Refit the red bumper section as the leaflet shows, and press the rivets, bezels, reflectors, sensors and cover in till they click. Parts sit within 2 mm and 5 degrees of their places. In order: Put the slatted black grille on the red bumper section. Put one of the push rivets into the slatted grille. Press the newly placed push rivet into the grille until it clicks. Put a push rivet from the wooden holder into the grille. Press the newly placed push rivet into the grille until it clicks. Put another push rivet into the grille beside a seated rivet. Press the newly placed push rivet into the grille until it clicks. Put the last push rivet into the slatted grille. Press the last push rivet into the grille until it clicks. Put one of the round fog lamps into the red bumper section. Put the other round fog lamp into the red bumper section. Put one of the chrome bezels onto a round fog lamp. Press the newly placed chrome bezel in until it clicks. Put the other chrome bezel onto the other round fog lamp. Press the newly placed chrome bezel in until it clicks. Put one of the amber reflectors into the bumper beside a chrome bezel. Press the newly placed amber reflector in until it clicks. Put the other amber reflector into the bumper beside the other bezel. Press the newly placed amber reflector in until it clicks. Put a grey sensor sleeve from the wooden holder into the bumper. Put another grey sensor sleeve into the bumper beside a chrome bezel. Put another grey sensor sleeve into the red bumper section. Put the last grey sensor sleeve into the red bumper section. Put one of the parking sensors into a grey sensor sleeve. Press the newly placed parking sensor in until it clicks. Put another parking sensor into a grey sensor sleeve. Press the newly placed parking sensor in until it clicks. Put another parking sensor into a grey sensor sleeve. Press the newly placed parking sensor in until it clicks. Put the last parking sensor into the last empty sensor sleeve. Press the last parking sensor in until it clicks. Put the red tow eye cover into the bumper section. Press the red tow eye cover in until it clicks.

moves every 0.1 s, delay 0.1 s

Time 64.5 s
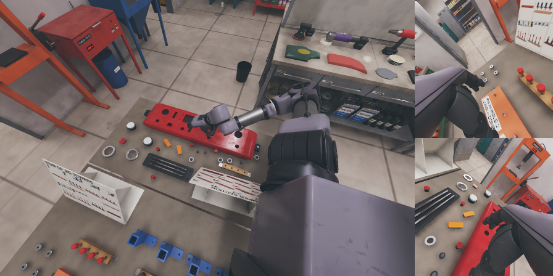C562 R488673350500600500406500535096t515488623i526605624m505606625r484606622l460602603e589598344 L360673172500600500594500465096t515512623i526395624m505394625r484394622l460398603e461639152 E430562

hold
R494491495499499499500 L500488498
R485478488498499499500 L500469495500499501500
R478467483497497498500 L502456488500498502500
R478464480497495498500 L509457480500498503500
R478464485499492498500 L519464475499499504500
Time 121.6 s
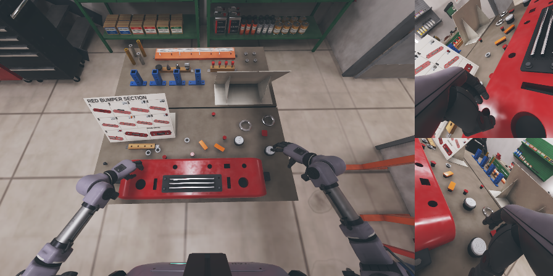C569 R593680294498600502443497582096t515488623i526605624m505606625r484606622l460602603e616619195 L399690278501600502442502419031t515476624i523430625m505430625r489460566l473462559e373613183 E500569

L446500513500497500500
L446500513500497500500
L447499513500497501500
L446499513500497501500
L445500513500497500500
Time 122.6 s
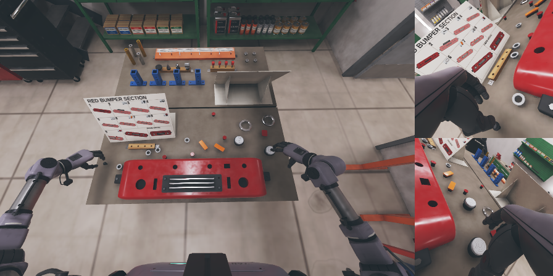C569 R593680294498600502443497582096t515488623i526605624m505606625r484606622l460602603e616619194 L345689291501600502450503413031t515476624i523430625m505430625r489460566l473462559e364606206 E500569

hold
L499500500500499500500
hold
hold
L499511500
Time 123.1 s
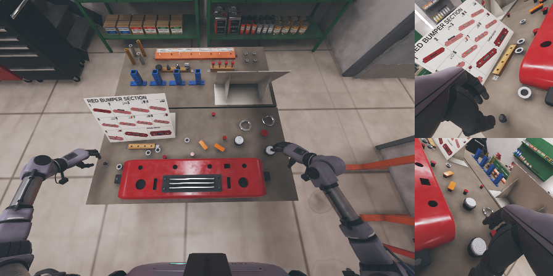C569 R593680294498600502443497582096t515488623i526605624m505606625r484606622l460602603e616619195 L341689292501600502451502413031t515476624i523430625m505430625r489460566l473462559e365607209 E500569

L499522500
L500532501
L499534501
L500530501
L500523500
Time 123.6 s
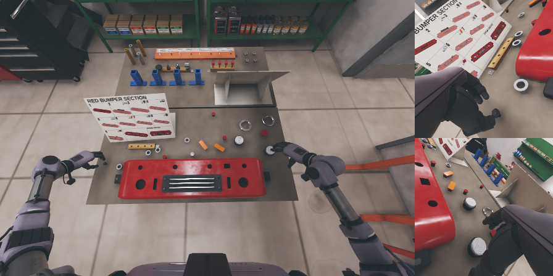C569 R593680294499600502443497582096t515488623i526605624m505606625r484606622l460602603e616619195 L341701292501600503451503413031t515476624i523430625m505430625r489460566l473462559e372616217 E500569

L500516500
L500512500
L500507500
hold
hold
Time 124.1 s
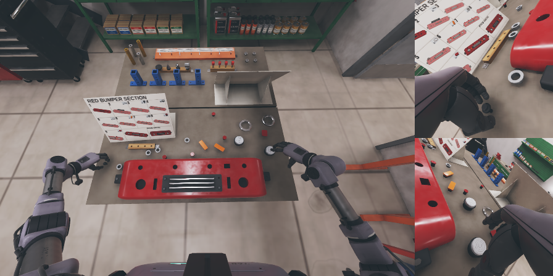C569 R593680294499600502443497582096t515488623i526605624m505606625r484606622l460602603e616619195 L341709292501600502451503413031t515476624i523430625m505430625r489460566l473462559e376619225 E500569

Lt500498500i500501500m500501500
Lt500495500i500504500m500505500
Lt500495500
Lt500495500i500504500m500505500
Lt500496500i500504500m500505500
Lt500496500i500504500m500505500
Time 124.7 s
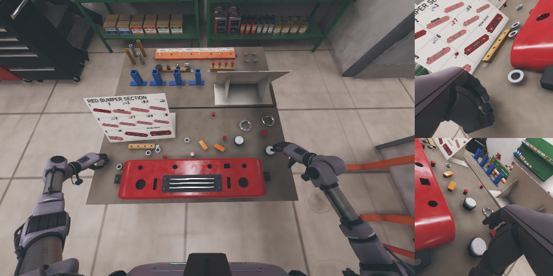C569 R593680294498600502443497582096t515488623i526605624m505606625r484606622l460602603e616619195 L341709292501600502451502413022t515471624i522434625m505435625r489460566l473462559e376619225 E500569

Lt500496500i500504500m500505500
Lt500496500i500504500m500505500
Lt500501500i500504500m500499500
Lt500497499i500501500m500501499
L500499499t500496499r500500498l500500498
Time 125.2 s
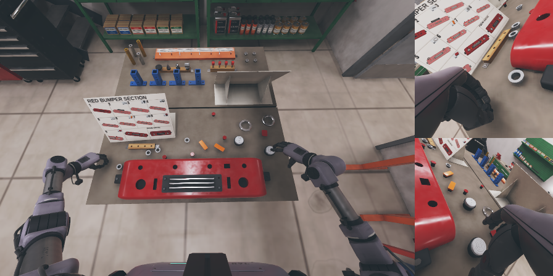C569 R593680294498600502443497582096t515488623i526605624m505606625r484606622l460602603e616619195 L341709292501600502451502413014t515469625i522439626m505440626r489460566l473462559e376619225 E500569

L500494500t500495499m500503500
L499487500r500500498
L499477500
L499470500
L500466500
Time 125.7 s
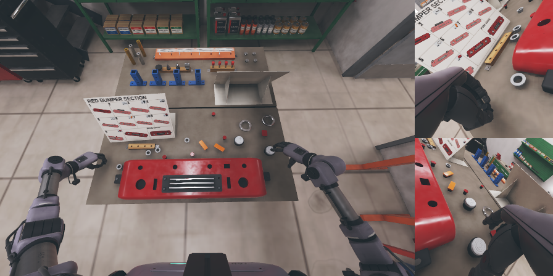C569 R593680294498600502443497582096t515488623i526605624m505606625r484606622l460602603e616619195 L340704292501600502451502413013t515468624i522438626m505440626r489460564l473462557e374617219 E500569

L501465500
L501469500
L501479500
L501489500
hold
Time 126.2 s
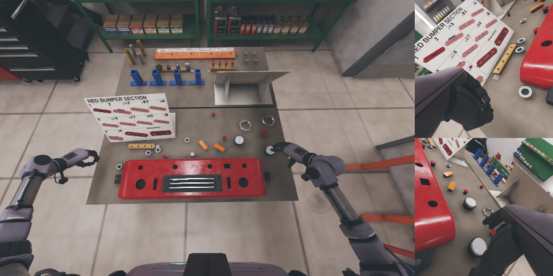C569 R593680294498600502443497582096t515488623i526605624m505606625r484606622l460602603e616619195 L341688292500600502451502413013t515468624i522438626m505440626r489460563l473462557e365606209 E500569

hold
L500500500
B500499500
B500494500
B500486500
B500476500
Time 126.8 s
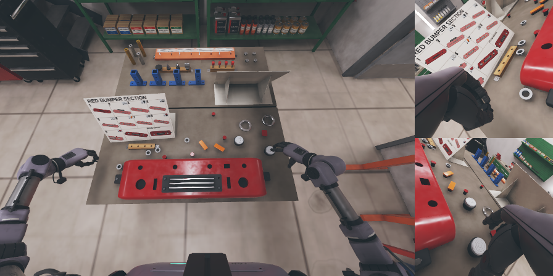C569 R593680294498600502443497582096t515488623i526605624m505606625r484606622l460602603e616619195 L341687292501600502451502413013t515468624i522438626m505440626r489460563l473462557e365605209 E500569

B501465500
B501456500
B501448500
B501441500
B501435500
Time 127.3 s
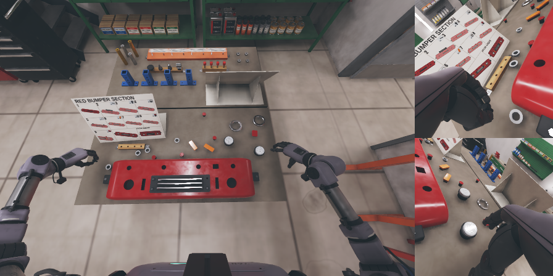C569 R602684289499600502444497583096t515488623i526605624m505606625r484606622l460602603e624622189 L350691289501600502451502413013t515468624i522438626m505440626r489460563l473462557e372609205 E500569

B501430499
B501429499
B501428500
B501428500
B501431500
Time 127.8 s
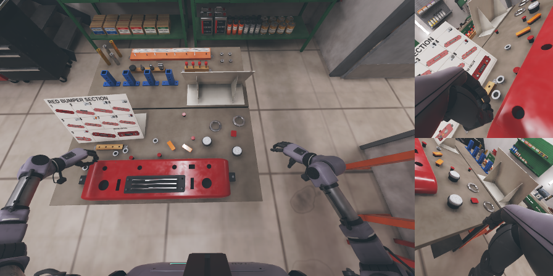C569 R598686293498600502442497582096t515488623i526605624m505606625r484606622l460602603e622625194 L346693290501600502452502412013t515468624i522438626m505440626r489460563l473462557e370611206 E500569

B501435500
B501439500
B501446500
B500453499
B500462500
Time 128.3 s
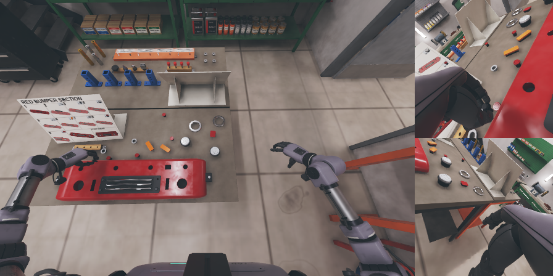C568 R598681293499600502443497582096t515488623i526605624m505606625r484606622l460602603e620620194 L345688293501600502451502413013t515468624i522438626m505440626r489460563l473462557e368606209 E500569

B500472500
B501483500
B500493500
hold
hold
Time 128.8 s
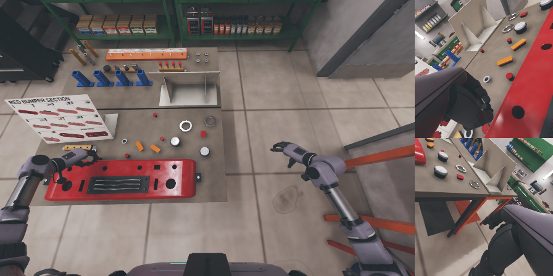C568 R594682294498600502445497583096t515488623i526605624m505606625r484606622l460602603e615621194 L342689298501600502449502414013t515468624i522438626m505440626r489460563l473462557e363607214 E500569

hold
hold
L500500500
hold
hold
L513500499
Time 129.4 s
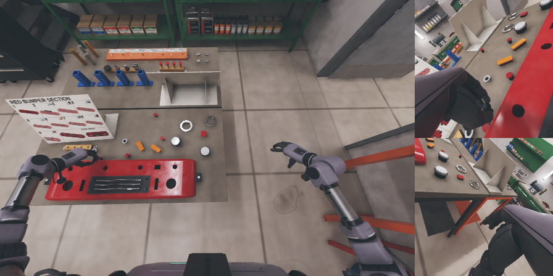C569 R597686297498600502443497582096t515488623i526605624m505606625r484606622l460602603e620625197 L345693294501600502452502413013t515468624i522438626m505440626r489460563l473462557e368611211 E500569

L528500498
L542501497
L548500497501500500500
L552500496
L552500494501500499500
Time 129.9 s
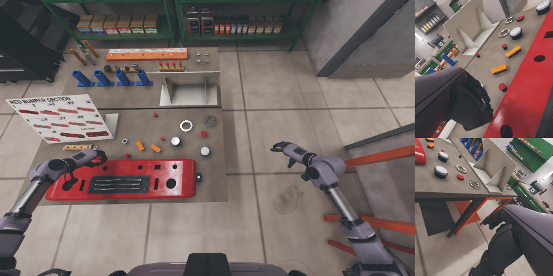C568 R594682294498600502445497583096t515488623i526605624m505606625r484606622l460602603e615621194 L357689297500600503449502414013t515468624i522438626m505440626r489460563l473462557e361604206 E500569

L553500491501500499500
L552500488
L550500483501500499500
L549500480
L546500476501500499500t501497499i500502499m500503498r500500499l500499499
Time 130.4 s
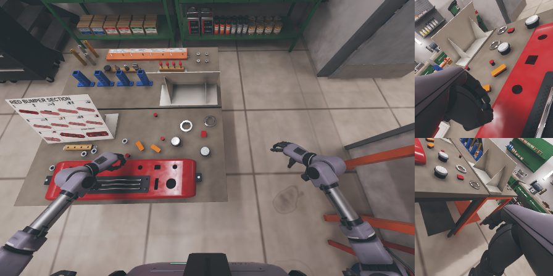C568 R594682294499600502445497583096t515488623i526605624m505606625r484606622l460602603e615621194 L383689291501600504449504414013t515468624i522438626m505440626r489460563l473462557e364606196 E500569

L544500474
L543500473501500500500
L540501474501500500500
L533501478
L523500484
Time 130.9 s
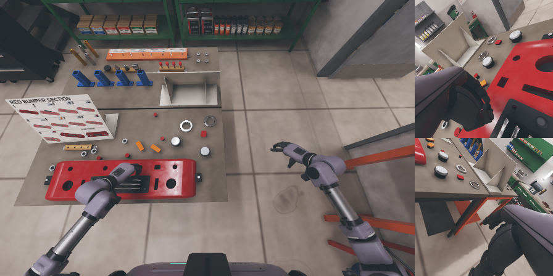C569 R597686297498600502443497582096t515488623i526605624m505606625r484606622l460602603e620625197 L409693275501600506452506412013t516468624i522439625m505441625r489460563l473461557e381618177 E500569

L512500492
hold
hold
hold
L499510501
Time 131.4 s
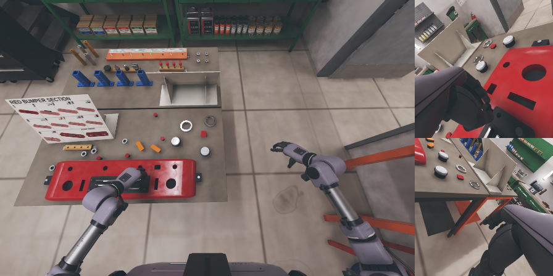C568 R594682294498600502445497583096t515488623i526605624m505606625r484606622l460602603e615621194 L412689273501600506450506414013t516468624i522439625m505441625r489460563l473461557e381618174 E500569

L499520501499501499500
L501521501
L500517500499500500500
L500513499
L500512500t500497500m500501500
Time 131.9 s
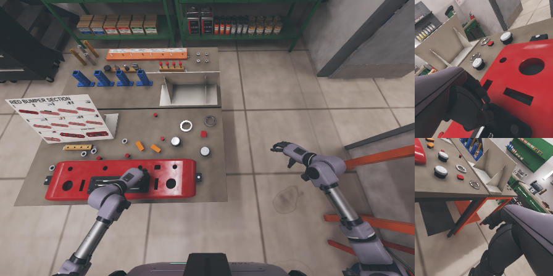C568 R594682294499600502445497583096t515488623i526605624m505606625r484606622l460602603e614621194 L411697273502600505449505414013t516468624i522439625m505441625r489460563l473461557e387624174 E500569

Lt500499500i500501500
Lt500500499i500499500m500499500
Lt500501500
L500498500t500501500i500499500m500499500
L500492499499500500500t500502500i500498500m500499500
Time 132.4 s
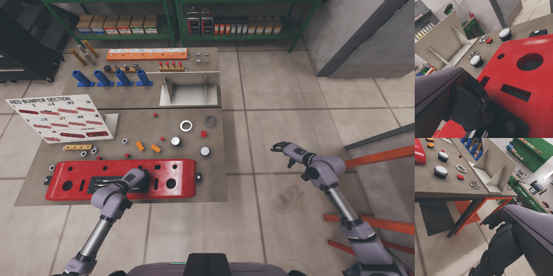C568 R594682294498600502445497583096t515488623i526605624m505606625r484606622l460602603e615621194 L411700273502600504449505414015t515469624i522438625m505440625r489460563l473461557e390627174 E500569

L500487499498500500500t500497500i500501500m500502500r500500504l500501503
L500489499t500494500i500504500m500503500
L500495500
Lt500497499i500501500m500502499r500500501
Lt500497499i500501500m500503499r500500498l500500499
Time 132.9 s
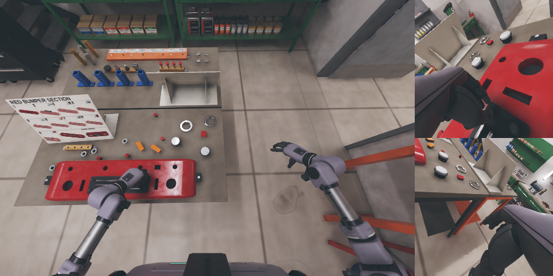C569 R597686297498600502443497582096t515488623i526605624m505606625r484606622l460602603e620625197 L415699270502600503452503413009t515465625i522441625m505442626r489460566l473462559e392628172 E500569

L500502501t500498500i500503500m500503500r500500499l500500501
L500506500t499497501i500505500m500504501l500500501
L500510500i500505500m500504500r500500501
L500511500t500495500i500505500m500504500
L500508500t500497499i500501499m500502499l500500499
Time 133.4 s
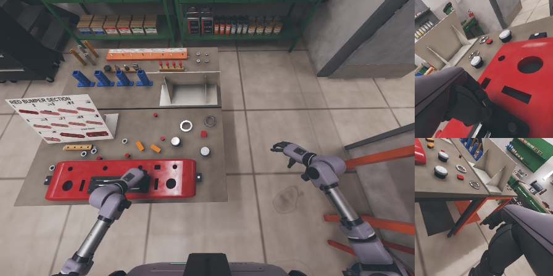C568 R594682294499600502445497583096t515488623i526605624m505606625r484606622l460602603e615621194 L411698272502600503449503414001t515462625i521445625m505447626r489460565l473462560e388625175 E500569

Lt501496498i500501499r500500499l500500498
Lr500500498l500500498
Li500501500r500500497l500500498
L500502500
L501491501t500505501i501493501m500491502r500500499
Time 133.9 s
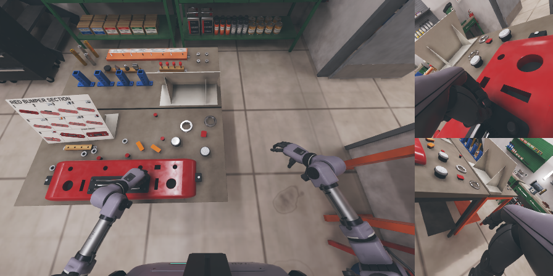C569 R597686297498600502443497582096t515488623i526605624m505606625r484606622l460602603e620625197 L415703271502600503451504413000t515462624i521446625m505449625r489460563l473462558e395630172 E500569

L503480504t500521501i502480501m500476502r500500502l500500501
L511478519500502500500t500531500i503470500m500466500r500500503l500500502
L519485533500503500500t500526499i502478500m500475499l500500502
L527492544500504500500i501486499m500486499
L527496544500504500500
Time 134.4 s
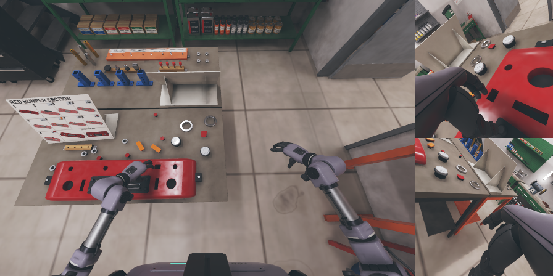C569 R597686297499600502443497582096t515488623i526605624m505606625r484606622l460602603e620625197 L421695280502600503449503414061t515492625i524416626m505415626r489460566l473462559e397634177 E500569

L526496544500504500500
L526496545500504500500
L526497544500504500500
L526497544500504501500
L526497544500503501500
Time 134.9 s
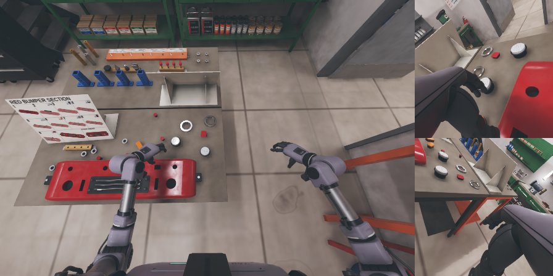C568 R594682294499600502445497583096t515488623i526605624m505606625r484606622l460602603e614621193 L431690304502600502441503420068t515495624i524412625m505412626r489460566l473462559e416648202 E500569

L525497543500503500500
L525497542500504500500
L524496541501504500500
L519497533
L514498524500502500500
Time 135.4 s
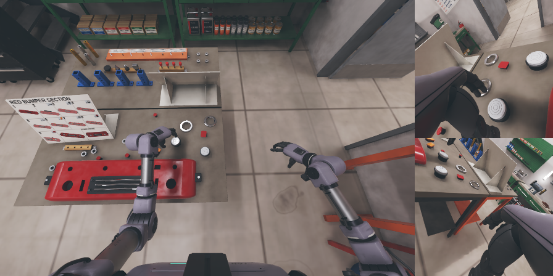C568 R594682294499600502445497583096t515488623i526605624m505606625r484606622l460602603e614621193 L445688325502600502436503424068t515495624i524412625m505412626r489460566l473462559e435650226 E500569

L507499512
hold
L500500500
hold
L500502500
